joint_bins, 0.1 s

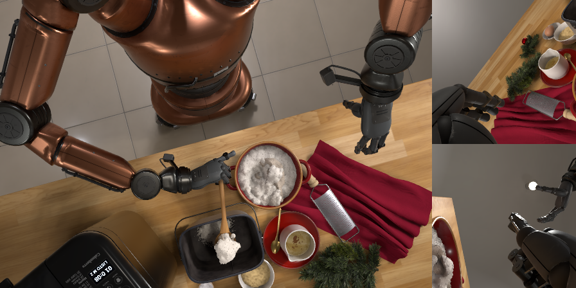R joints 59 96 61 101 -28 27 -124, 469 8 1015, 42 61 -67, -26 79 56, 0, tips 46 84 65, 19 39 47, 4 37 44, -10 35 39. L joints -24 10 -41 132 28 0 -49, 427 267 1189, 0 0 -100, -100 0 0, 81, tips 13 10 103, 18 -89 104, 3 -89 105, -11 -90 102. Torso joints 310. Camera 420 -19 1866, -5 1 -100, 26 96 0

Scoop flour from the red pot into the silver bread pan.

131 134 134 124 137 140 130 0 128 128 128 128 128 128 128 128 128 128 128 128 128 128 128 128 128 128 128 255 128 128 128 128 128 128 128 128 128 128 128 128 128
